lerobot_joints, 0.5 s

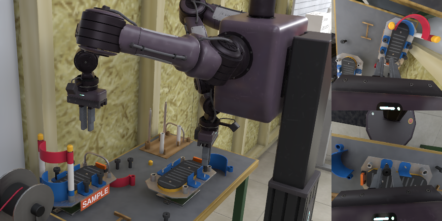R joints 106 -12 -130 129 -46 -13 -153, 202 -6 127, 0 0 -100, -24 97 0, 22. L joints 119 56 -121 109 -79 12 -121, 467 295 278, 0 0 -100, 99 17 0, 13. Torso joints 783. Base. Camera -336 1147 760, 49 -80 -34, -84 -54 5
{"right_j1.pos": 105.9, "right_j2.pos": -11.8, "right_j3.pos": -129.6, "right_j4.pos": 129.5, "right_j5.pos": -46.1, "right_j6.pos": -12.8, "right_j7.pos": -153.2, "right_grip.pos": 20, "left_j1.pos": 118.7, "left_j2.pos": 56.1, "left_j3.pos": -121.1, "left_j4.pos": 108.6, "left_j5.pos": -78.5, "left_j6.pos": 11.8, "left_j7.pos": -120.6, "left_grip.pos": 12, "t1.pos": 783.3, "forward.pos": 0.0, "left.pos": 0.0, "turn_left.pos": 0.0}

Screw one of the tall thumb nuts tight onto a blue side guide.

{"right_j1.pos": 102.0, "right_j2.pos": -10.6, "right_j3.pos": -130.0, "right_j4.pos": 128.0, "right_j5.pos": -48.4, "right_j6.pos": -15.1, "right_j7.pos": -155.0, "right_grip.pos": 0, "left_j1.pos": 118.9, "left_j2.pos": 56.1, "left_j3.pos": -121.0, "left_j4.pos": 108.6, "left_j5.pos": -78.8, "left_j6.pos": 12.0, "left_j7.pos": -120.6, "left_grip.pos": 12, "t1.pos": 781.4, "forward.pos": 0.0, "left.pos": 0.0, "turn_left.pos": 0.0}
